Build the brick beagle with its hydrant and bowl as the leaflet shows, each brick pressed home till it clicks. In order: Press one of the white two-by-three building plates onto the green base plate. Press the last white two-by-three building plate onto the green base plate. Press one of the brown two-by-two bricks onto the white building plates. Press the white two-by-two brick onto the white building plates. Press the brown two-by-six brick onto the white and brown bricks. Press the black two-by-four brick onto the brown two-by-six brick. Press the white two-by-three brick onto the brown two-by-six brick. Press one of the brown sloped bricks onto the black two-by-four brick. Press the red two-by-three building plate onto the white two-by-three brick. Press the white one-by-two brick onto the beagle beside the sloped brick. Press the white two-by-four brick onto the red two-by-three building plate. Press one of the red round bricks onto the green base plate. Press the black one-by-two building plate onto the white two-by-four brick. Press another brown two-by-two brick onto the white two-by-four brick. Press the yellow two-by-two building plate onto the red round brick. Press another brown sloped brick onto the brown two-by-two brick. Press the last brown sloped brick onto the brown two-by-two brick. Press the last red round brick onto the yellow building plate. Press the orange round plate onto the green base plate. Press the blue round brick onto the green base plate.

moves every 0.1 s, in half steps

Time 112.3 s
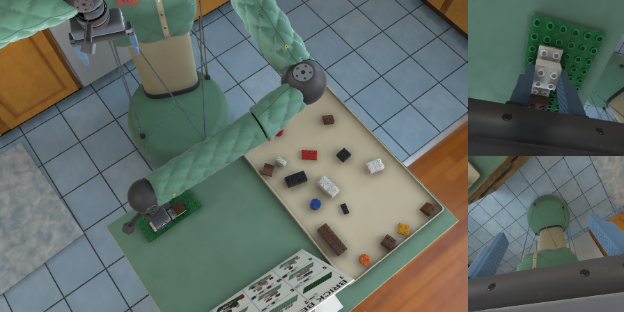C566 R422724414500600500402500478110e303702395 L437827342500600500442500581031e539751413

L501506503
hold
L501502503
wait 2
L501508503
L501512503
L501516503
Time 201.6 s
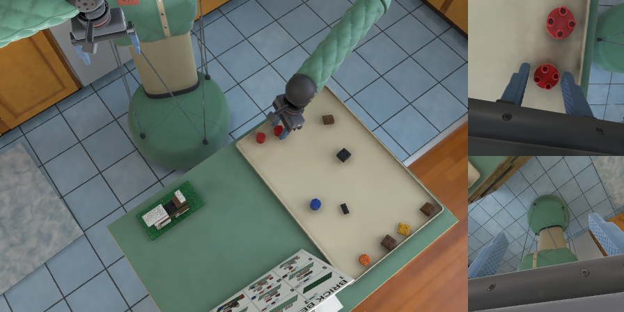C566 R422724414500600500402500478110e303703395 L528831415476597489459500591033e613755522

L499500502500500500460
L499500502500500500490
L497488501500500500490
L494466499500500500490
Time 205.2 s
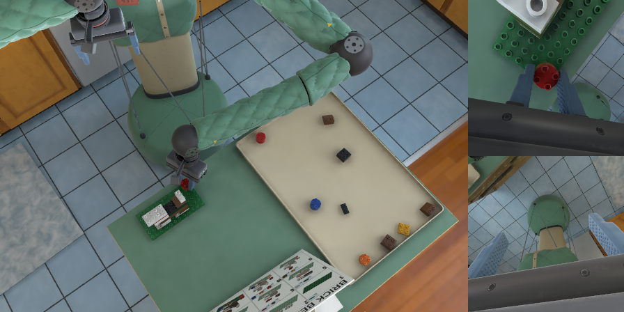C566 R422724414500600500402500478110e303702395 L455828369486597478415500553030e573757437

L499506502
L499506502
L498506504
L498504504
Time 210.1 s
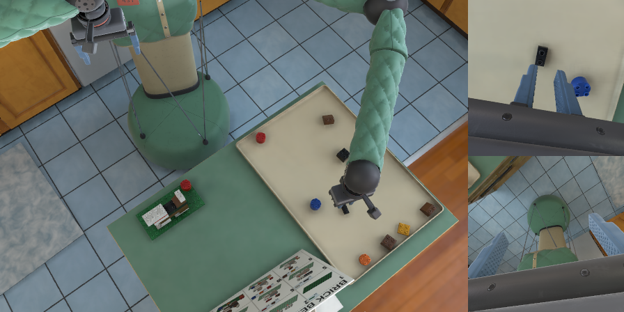C566 R422724414500600500402500478110e302702395 L572821350500600500404499471024e600751473

L510522498
L500514500
hold
hold
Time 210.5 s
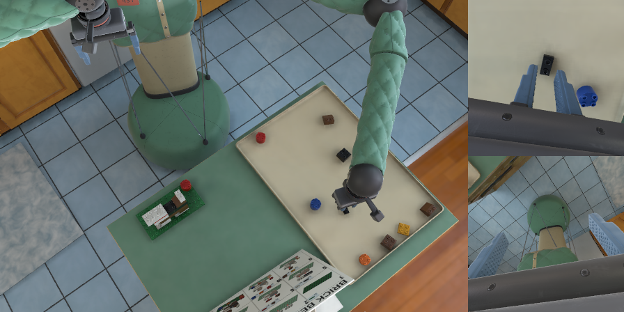C566 R422724414500600500402500478110e302702395 L575825349500600500404500471024e599752473

hold
hold
hold
L495498502
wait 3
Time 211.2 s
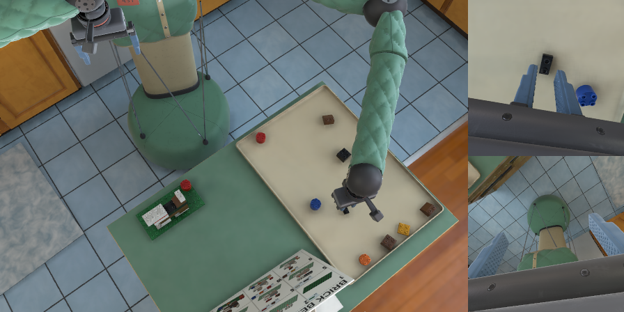C566 R422724414500600500402500478110e302702395 L575825349500600500404500471024e599752473

L497518501
L497532501
L499532502
L499518502
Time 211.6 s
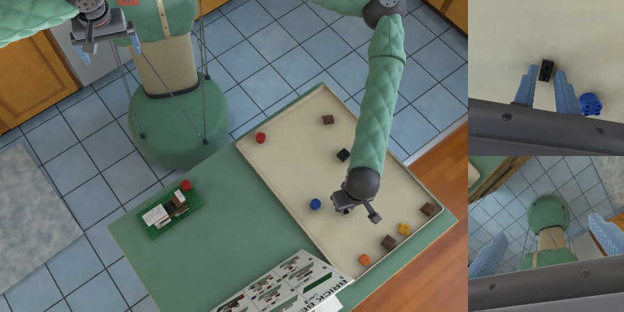C566 R422724414500600500402500478110e302702395 L575830349500600500404500471024e599754472

L497508501
hold
hold
hold
L499500502500500500476
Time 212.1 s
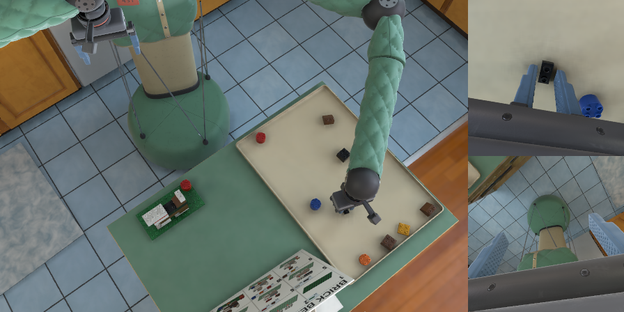C566 R422724414500600500402500478110e302702395 L575831349500600500404500471024e599754472

hold
hold
hold
L497488503
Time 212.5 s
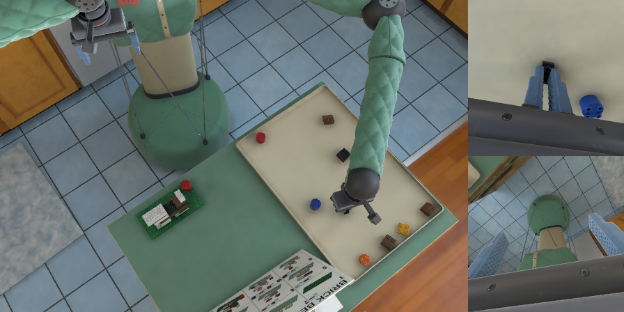C566 R422724414500600500402500478110e302702395 L575831349500600500404500471009e599754472

L495466502
L482448501500498500500e494478484
L459444499
L432446496500496500500
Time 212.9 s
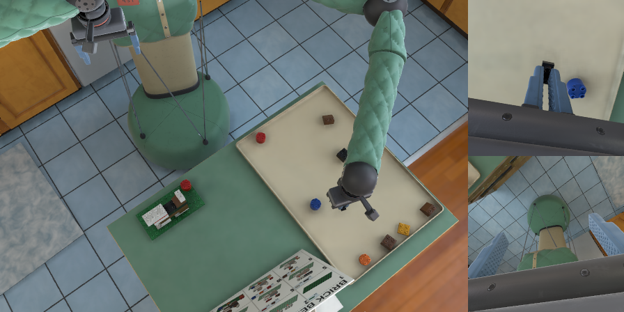C566 R422724414500600500402500478110e302702396 L569820349500600500405500470009e599750472

L412460495500494500500
L398468493500494500500e474486455
L395478494502494501500e472488455
L393480493500494500500e469492451
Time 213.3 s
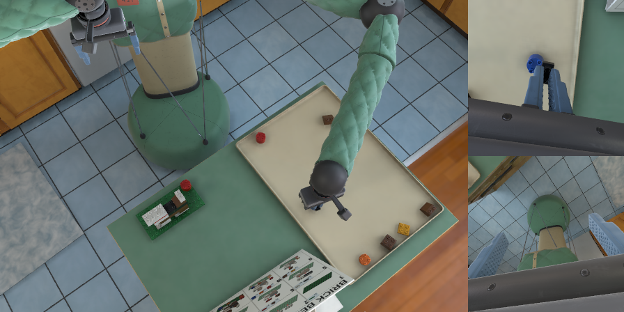C566 R422724414500600500402500478110e302702395 L548814347500600500406500465009e595747466

L392482495500494500500e468496450
L392480495500494500500e462494443
L395482494500492500500e461494445
L395484494500492500500e456494441
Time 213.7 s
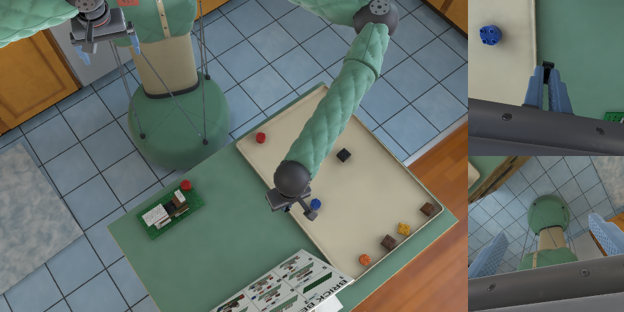C566 R422724414500600500402500478110e303702395 L525810345500600500408500460009e589745456

L392484495500494500500e456496443
L395484494500494500500e452496441
L395484494500492500500e449494442
L393480493499492502500e444490440
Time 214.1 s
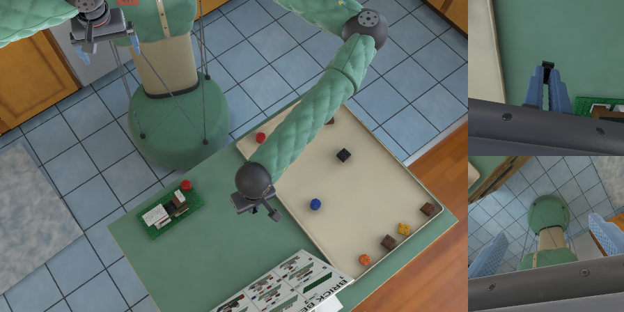C566 R422724414500600500402500478110e302702395 L502806343501600500411500455009e580743445

L395482494499492502500e443494441
L397482495500492500500e440492442
L397484495500494500500
L394484496499494502500
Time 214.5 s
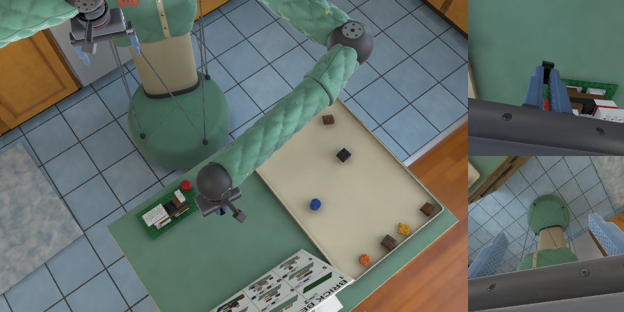C566 R422724414500600500402500478110e303702395 L480803341500600500413500451009e569740434

L395482494499492502500e432494445
L397484495500492500500e426490445
L394482496500494500500e422492445
L395484494500494500500e422496449
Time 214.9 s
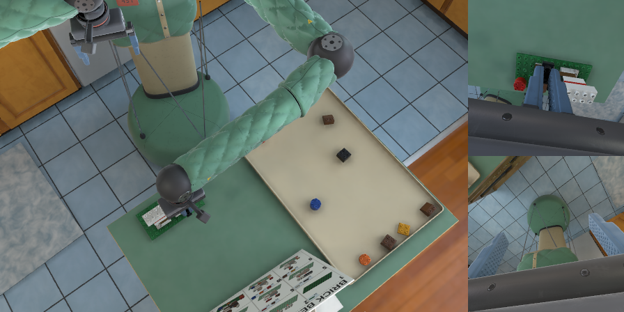C566 R422724414500600500402500478110e303702395 L457799339500600500416500446009e555738423

L395484494499494502500e419498450
L399490496499494502500e421498456
L407496497498494499500
L422510498
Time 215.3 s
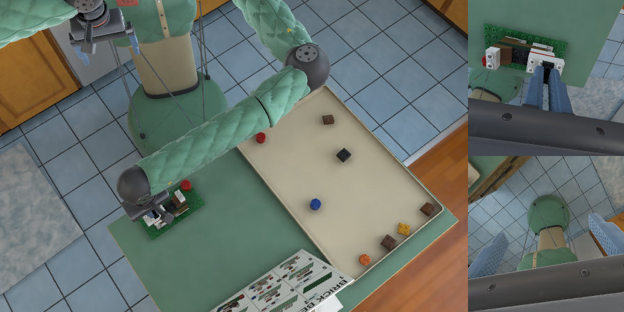C566 R422724414500600500402500478110e303702396 L436797338501600500418500442009e539736414

L446526498
L471534500
L490532502
L501524503499498502500
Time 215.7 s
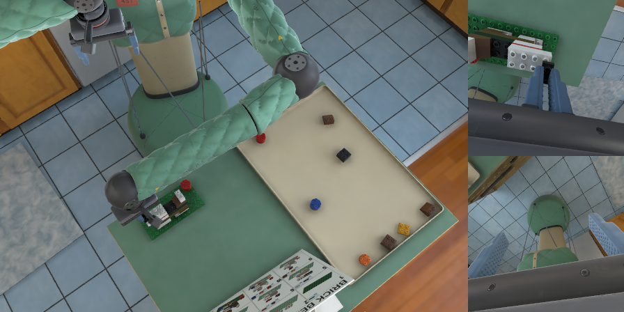C566 R422724414500600500402500478110e303702395 L430804337500600500418500442009e533740411

L501516503
L501508503500500500500
hold
hold
hold
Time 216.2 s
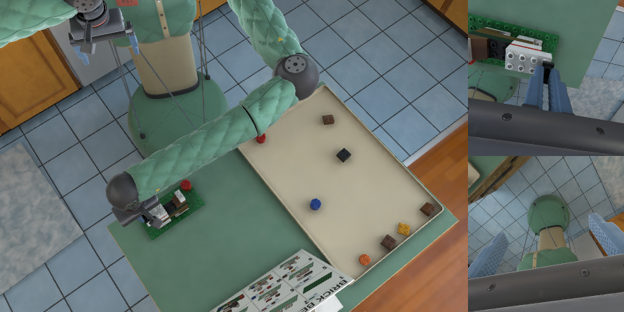C566 R422724414500600500402500478110e302702396 L430805337500600500419500442009e533741410

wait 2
L503500503
L507500503
hold
L503500503
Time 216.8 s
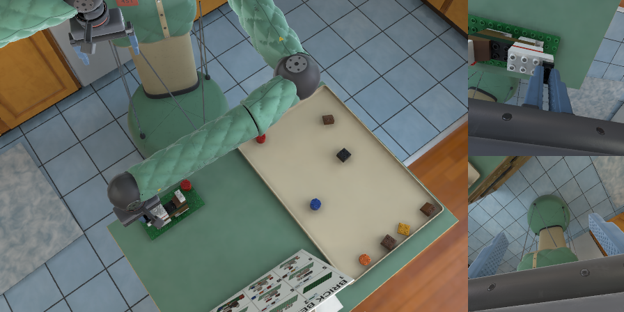C566 R422724414500600500402500478110e303702396 L431805337500600500419500442009e534741411

hold
hold
L501504503
L500508504501498503500
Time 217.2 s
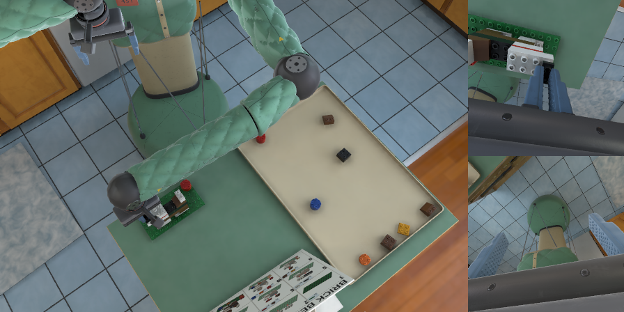C566 R422724414500600500402500478110e303702396 L431806338500600500419500442009e533741411

L500510504
L501506503
L501506503
hold
